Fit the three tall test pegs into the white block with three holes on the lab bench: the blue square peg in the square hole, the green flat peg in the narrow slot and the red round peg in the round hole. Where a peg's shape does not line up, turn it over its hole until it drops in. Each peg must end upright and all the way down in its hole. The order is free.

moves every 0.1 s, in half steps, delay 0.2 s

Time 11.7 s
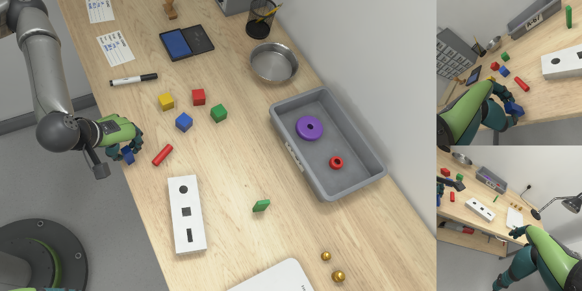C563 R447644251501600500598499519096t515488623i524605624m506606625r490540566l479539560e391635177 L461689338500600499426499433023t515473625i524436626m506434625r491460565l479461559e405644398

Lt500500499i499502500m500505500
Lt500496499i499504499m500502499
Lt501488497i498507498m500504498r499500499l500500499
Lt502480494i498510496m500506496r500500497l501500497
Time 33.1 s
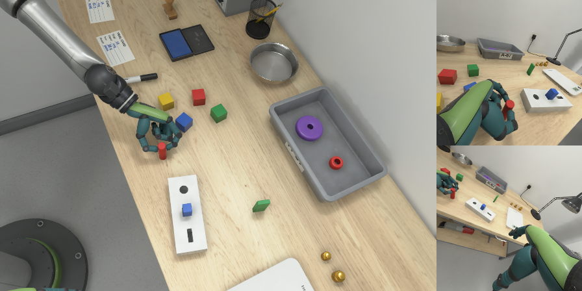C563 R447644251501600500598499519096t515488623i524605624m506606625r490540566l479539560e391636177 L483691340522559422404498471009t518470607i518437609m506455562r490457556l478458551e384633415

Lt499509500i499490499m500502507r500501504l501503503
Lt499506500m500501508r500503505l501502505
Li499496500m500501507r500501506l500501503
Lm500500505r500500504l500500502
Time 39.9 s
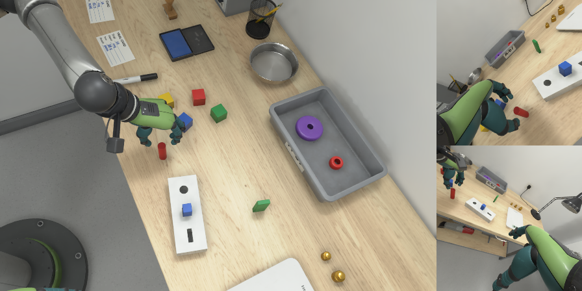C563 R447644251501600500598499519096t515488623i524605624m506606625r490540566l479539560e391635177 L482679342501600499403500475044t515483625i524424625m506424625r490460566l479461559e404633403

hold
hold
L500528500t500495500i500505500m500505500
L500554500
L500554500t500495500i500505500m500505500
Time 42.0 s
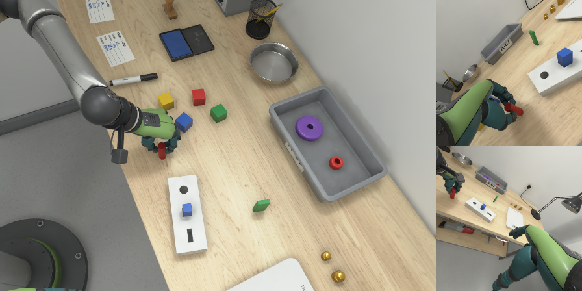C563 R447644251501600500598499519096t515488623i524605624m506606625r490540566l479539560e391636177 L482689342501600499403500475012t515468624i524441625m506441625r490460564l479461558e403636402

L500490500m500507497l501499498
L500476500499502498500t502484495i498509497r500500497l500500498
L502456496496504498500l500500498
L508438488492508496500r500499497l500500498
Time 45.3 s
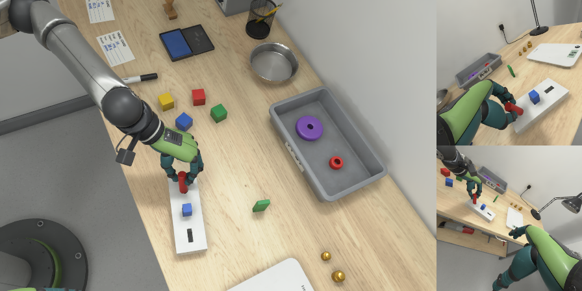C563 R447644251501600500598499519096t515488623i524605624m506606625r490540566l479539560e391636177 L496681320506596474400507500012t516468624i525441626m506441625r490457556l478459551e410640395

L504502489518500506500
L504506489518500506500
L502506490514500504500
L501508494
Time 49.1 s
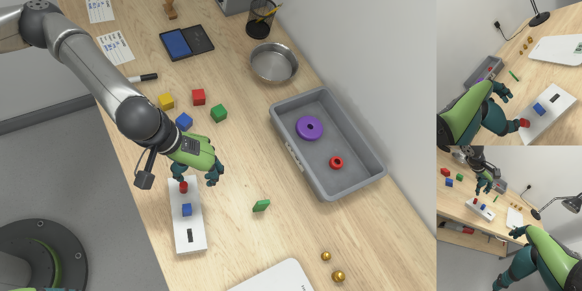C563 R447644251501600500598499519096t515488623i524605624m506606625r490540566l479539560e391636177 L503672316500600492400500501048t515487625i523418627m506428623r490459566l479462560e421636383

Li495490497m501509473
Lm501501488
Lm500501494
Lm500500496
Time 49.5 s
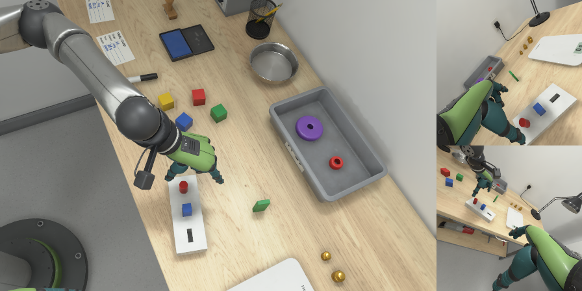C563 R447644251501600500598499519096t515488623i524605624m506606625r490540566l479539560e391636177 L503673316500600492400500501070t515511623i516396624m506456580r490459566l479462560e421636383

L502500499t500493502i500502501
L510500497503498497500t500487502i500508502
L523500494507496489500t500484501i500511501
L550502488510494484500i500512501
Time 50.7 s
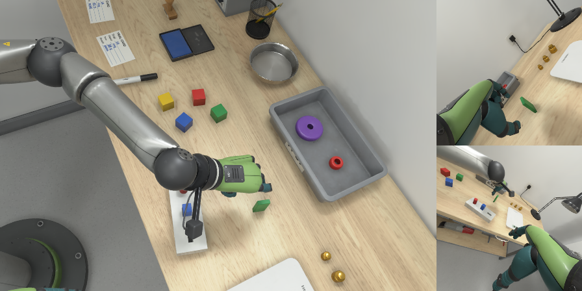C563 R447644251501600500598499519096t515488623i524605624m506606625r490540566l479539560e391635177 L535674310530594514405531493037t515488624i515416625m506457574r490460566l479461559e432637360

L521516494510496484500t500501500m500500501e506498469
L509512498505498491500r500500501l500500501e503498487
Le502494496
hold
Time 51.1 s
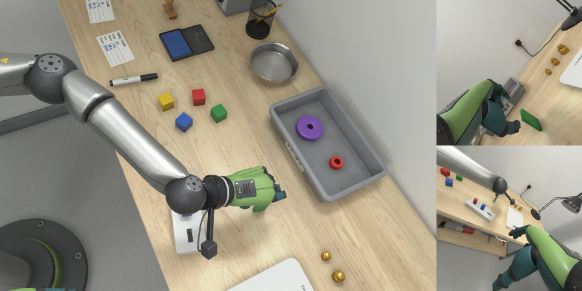C563 R447644251501600500598499519096t515488623i524605624m506606625r490540566l479539560e391635177 L543678308541588524410544493035t515488624i515419625m506457574r490459566l479461559e435635349

hold
hold
L502530499t500494500i500505500e502500490
L502558499e502502480
L503554497i500505500e502500480
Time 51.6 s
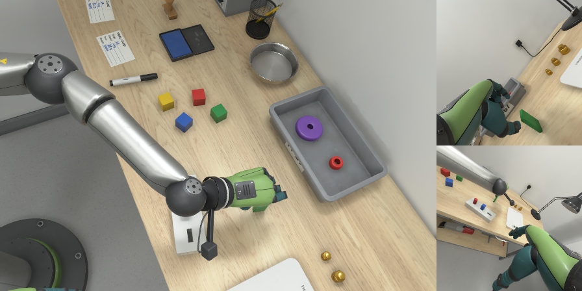C563 R447644251501600500598499519096t515488623i524605624m506606625r490540566l479539560e391636177 L543678308542587525411545493036t515488624i515418625m506457574r490460566l478461560e435634348

L502534499t500496500i500505500e501498486
L500516500t500496500i500505500e502498493
Li500505500
Lt500496500i500505500
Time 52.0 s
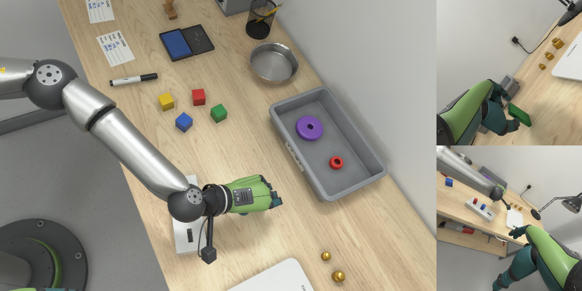C563 R447644251501600500598499519096t515488623i524605624m506606625r490540566l479539560e391636177 L544688308542588525411544493027t515482624i515424625m506457574r490460566l478461560e436634344

Lt500496500i500505500
Lt500496500i500505500
Lt500499500i500506500
Lt500494499i500507499m500500499
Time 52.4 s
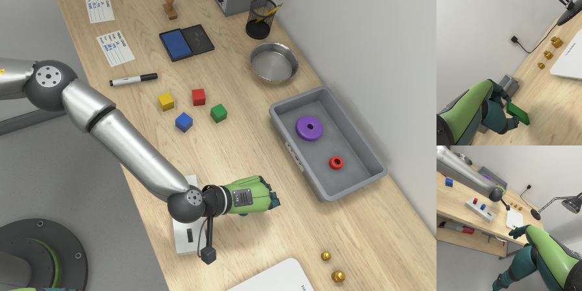C563 R447644251501600500598499519096t515488623i524605624m506606625r490540566l479539560e391636177 L544689308541588525411544493020t515478625i515429626m506457574r490460566l478461560e436634344

Lt501487497i502513497m500500497r500500497l501500497
Lt501480494i502517494
Lm500500497r500500497
Lt501480495i502518495m500500497r500500497l501500497
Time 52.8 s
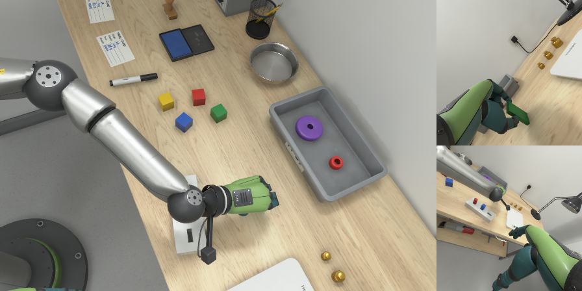C563 R447644251501600500598499519096t515488623i524605624m506606625r490540566l479539560e391636177 L544689308541588525411544493018t515478625i515432626m506457574r490460566l478461560e436634344

Lm500500497
Lt502480495i503517495m500500497r500500497
Lm500500497r500500497l500500498
hold
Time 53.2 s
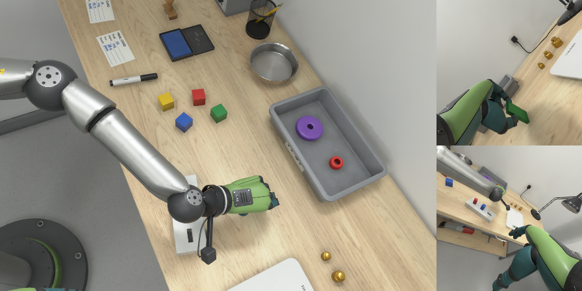C563 R447644251501600500598499519096t515488623i524605624m506606625r490540566l479539560e391636177 L544689308541588525411544493016t515475624i515433625m506456569r490460561l479461555e436634344

L500494500m500500497r500499497l500499498
L500486500e503484503
L500474500e504470505
L502462499500502500500m500499498r499499499l500499499e505460506
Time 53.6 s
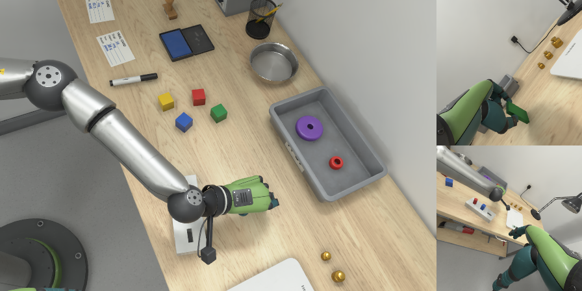C563 R447644251501600500598499519096t515488623i524605624m506606625r490540566l479539560e391636177 L544689308541588525411544493016t515475624i516434625m506456566r491460558l479461553e436634344

L499454498503508500500e502454519
L494450499503516500500e499456534
L486452499506526501500r500499499l500499499
L477456493508534501500
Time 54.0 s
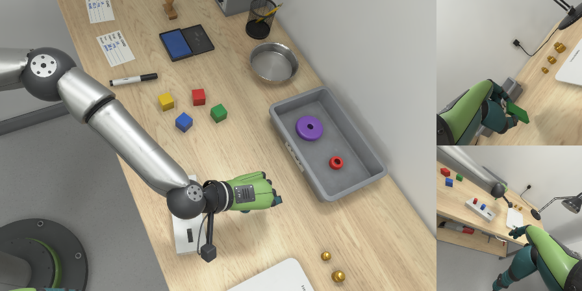C563 R447644251501600500598499519096t515488623i524605624m506606625r490540566l479539560e391636177 L544681308542587524411545495016t515475624i516434625m506456563r490459557l479459552e436626346

L466464489507536499500
L460474486507536499500
L455486485507538499500
L452494482507538499500e480496558
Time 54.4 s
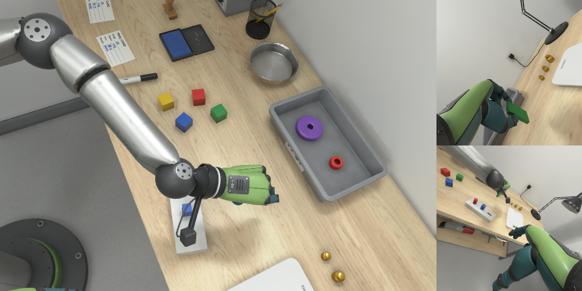C563 R447644251501600500598499519096t515488623i524605624m506606625r490540566l479539560e391636177 L540672307547586520412544514016t515475624i516434625m506455563r490458556l478458551e434618358

L451498484506538498500
L452500482506536498500
L452500482505538496500
L451502484505538496500
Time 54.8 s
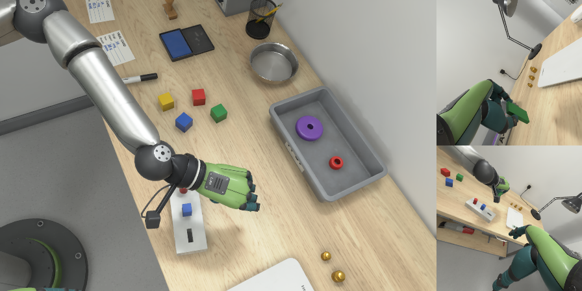C563 R447644251501600500598499519096t515488623i524605624m506606625r490540566l479539560e391636177 L528669302553584509422544544016t515475624i516434625m506455563r490458556l478458551e430616370

L449504485505538496500e479508540
L451504484505538496500e479516538
L451504484505536496500e481516534
L452502482503536495500e481512528
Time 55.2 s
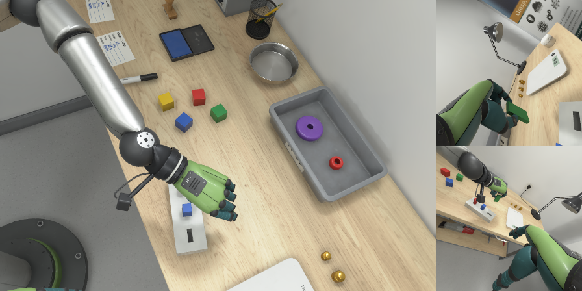C563 R447644251501600500598499519096t515488623i524605624m506606625r490540566l479539560e391636177 L518669298557582497439545565016t515475624i516434625m506455563r490458556l478458551e426616379

L453506484503538495500e485502523
L455508485503538495500
L456516484502538493500
L460524486502538493500
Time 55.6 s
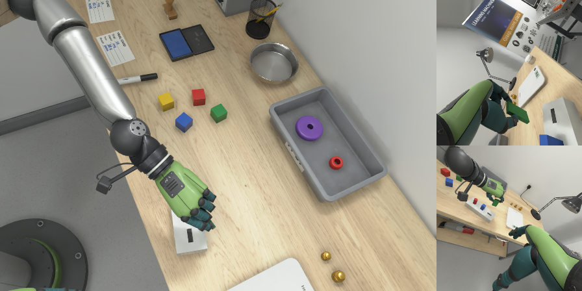C563 R447644251501600500598499519096t515488623i524605624m506606625r490540566l479539560e391636177 L507670293558580484461544581016t515476624i516434625m506455563r490458556l478458551e422619386

L471530493501538494500
L485528497501536494500
L494522499502530496500
L498514501500522497500
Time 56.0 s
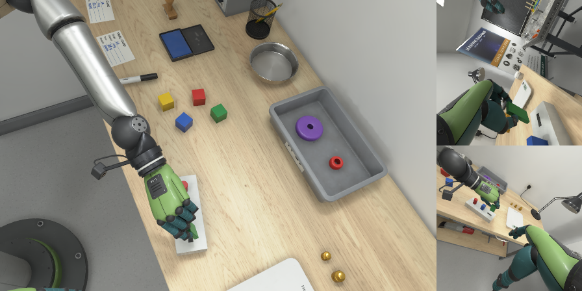C563 R447644251501600500598499519096t515488623i524605624m506606625r490540566l479539560e391636177 L499674290556577469488545588016t515476624i516434625m506455563r490458556l478458551e421616386

hold
L501504502
hold
hold
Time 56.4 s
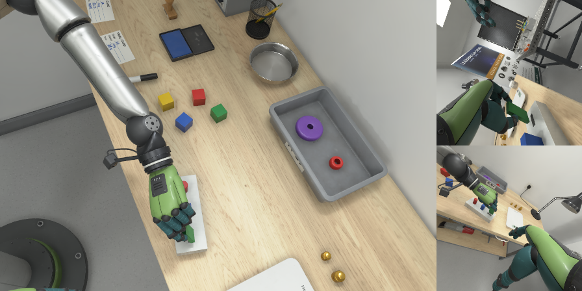C563 R447644251501600500598499519096t515488623i524605624m506606625r490540566l479539560e391636177 L498677290552575460504545589016t515476624i516434625m506455563r490458556l478458551e423614384

Lt503480495i502517495r500499500
hold
hold
L497500500
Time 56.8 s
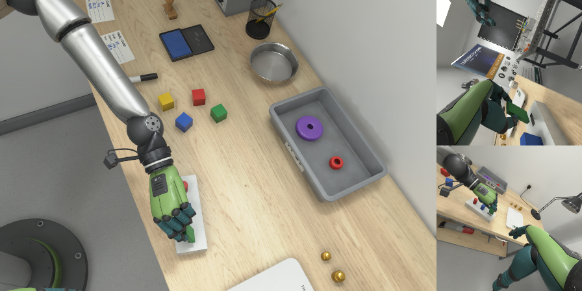C563 R447644251501600500598499519096t515488623i524605624m506606625r490540566l479539560e391636177 L498677290552575460503545589016t515476624i516434625m506455563r490458556l478458551e423614384

L496500501501496502500
L495504504501494502500
L498508504500496500500
L498510501
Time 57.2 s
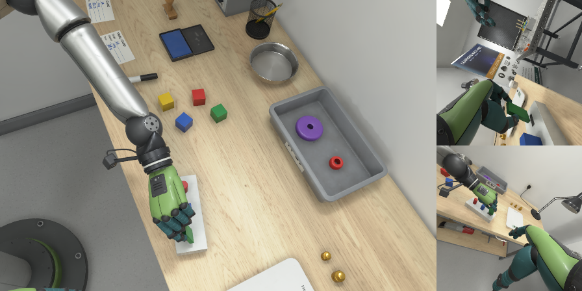C563 R447644251501600500598499519096t515488623i524605624m506606625r490540566l479539560e391636177 L497677290552576461502545589016t517476624i515434625m506455563r490457556l478458551e423614384

L500510500
L498508501
L497504503
L496502501
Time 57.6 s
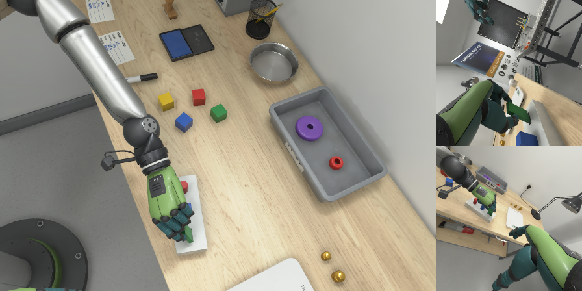C563 R447644251501600500598499519096t515488623i524605624m506606625r490540566l479539560e391636177 L497679290553576462500545589016t517476624i515434625m506455563r490457556l478458551e422616385

L494502502
L497502503500500503500
L503500500502500509500
L509498498503500516500
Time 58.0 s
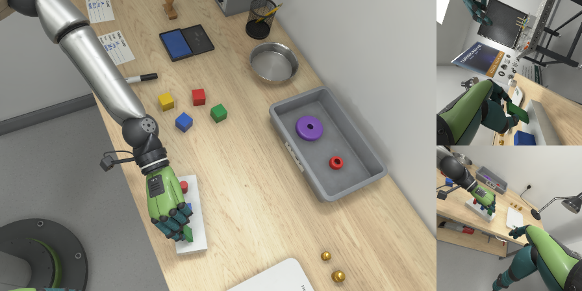C563 R447644251501600500598499519096t515488623i524605624m506606625r490540566l479539560e391636177 L496680291553576462501545589016t517476624i515434625m506455563r490457556l478458551e422617385

L513496497504500520500t500480495
L514498499505500522500
L516500497506500521500
L515500496506500521500
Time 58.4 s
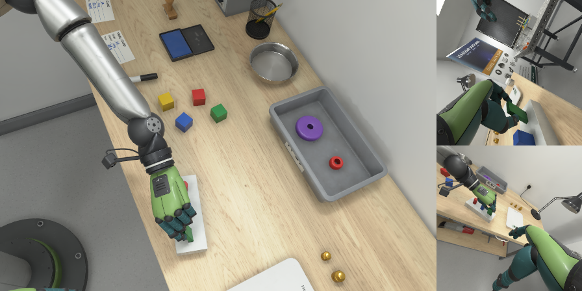C563 R447644251501600500598499519096t515488623i524605624m506606625r490540566l479539560e391636177 L497680291545581463496543590016t516476624i515434625m506455563r490457556l478458551e424610381

L513502497505500519500
L512504498504500517500
L509506498503500513500
L503510497
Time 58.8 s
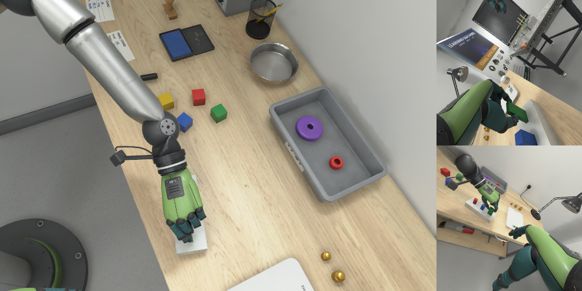C563 R447644251501600500598499519096t515488623i524605624m506606625r490540566l479539560e391635177 L500681290531589466490539592016t515476625i515434625m506455563r490457556l478458551e428603371

L502512499
L500512500
L500510500
L500510500
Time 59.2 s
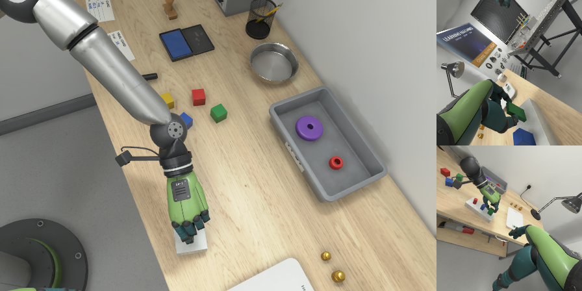C563 R447644251501600500598499519096t515488623i524605624m506606625r490540566l479539560e391635177 L501683290526591467488537592016t515476625i515434625m506455563r490457556l478458551e430603367

L500512500
L499512498
L500512500
L500510500
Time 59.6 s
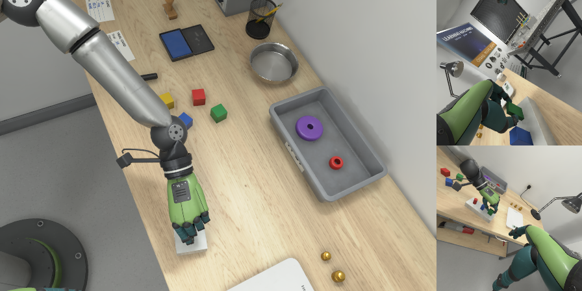C563 R447644251501600500598499519096t515488623i524605624m506606625r490540566l479539560e391636177 L501685290526591467488537592016t515476625i515434625m506455563r490457556l478458551e430604367

L500510500
hold
hold
L500500500
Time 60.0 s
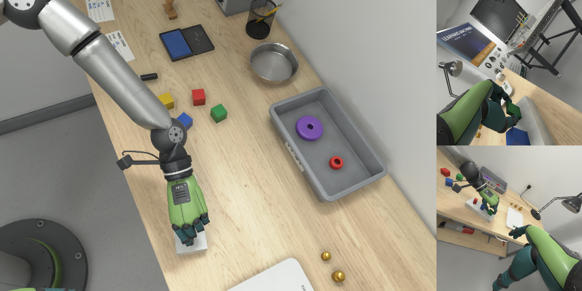C563 R447644251501600500598499519096t515488623i524605624m506606625r490540566l479539560e391636177 L501687290526591467488537592016t515475625i515434625m506455563r490457556l478458551e431606366

hold
hold
hold
hold
Lt503481494
